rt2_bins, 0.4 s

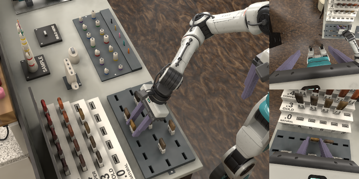R 486 -352 825, 49 -9 -87, -18 -98 0, 43. L 372 12 1297, 0 0 -100, 0 -100 0, 128. Camera 869 206 1991, -33 -48 -81, -83 56 1

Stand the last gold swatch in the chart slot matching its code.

0 128 128 125 128 128 128 209 128 128 128 128 128 128 0
